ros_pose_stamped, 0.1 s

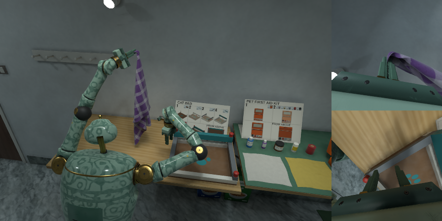R 457 -323 978, -1 -1 -100, 94 -35 0, 46. L 599 -84 1511, 79 -56 25, 5 -36 -93, 2. Base. Camera -599 -469 1834, 85 14 -51, 16 -99 0
right_pose: {position: {x: 0.4568, y: -0.3230, z: 0.9784}, orientation: {x: 0.821, y: 0.571, z: -0.004, w: 0.001}}
right_gripper: {position: 0.0455}
left_pose: {position: {x: 0.5988, y: -0.0839, z: 1.5105}, orientation: {x: -0.352, y: 0.500, z: -0.745, w: 0.267}}
left_gripper: {position: 0.0019}
base: {forward: 0.0000, left: 0.0000, turn_left: 0.000}

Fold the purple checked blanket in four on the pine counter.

right_pose: {position: {x: 0.4569, y: -0.3227, z: 0.9784}, orientation: {x: 0.821, y: 0.572, z: -0.004, w: 0.001}}
left_pose: {position: {x: 0.5988, y: -0.0839, z: 1.5109}, orientation: {x: -0.351, y: 0.499, z: -0.746, w: 0.267}}
left_gripper: {position: 0.0000}
base: {forward: 0.0001, left: 0.0001, turn_left: 0.001}
